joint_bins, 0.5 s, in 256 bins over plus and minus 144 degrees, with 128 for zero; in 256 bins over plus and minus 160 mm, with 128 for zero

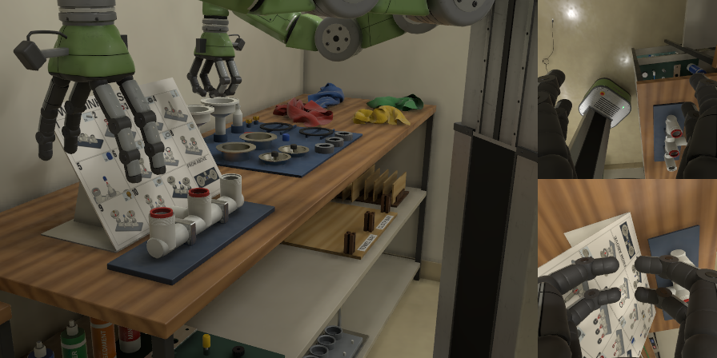R joints 38 -24 81 60 120 154 -43, 398 -419 231, 6 5 -100, -53 85 1, 14, tips 18 -15 130, 18 15 130, -18 15 130, -18 -15 131. L joints 7 49 33 25 129 136 -110, 679 270 298, 0 0 -100, 62 -78 0, 126, tips 18 74 147, 18 -74 147, -18 -74 147, -18 74 147. Torso joints 810. Base. Camera 695 986 492, -28 -91 -31, -96 29 0

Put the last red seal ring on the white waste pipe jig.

142 141 125 114 135 122 114 28 128 128 128 128 128 128 128 128 128 128 128 128 128 128 127 129 128 128 128 255 128 128 128 128 128 128 128 128 128 128 128 128 131 128 128 128
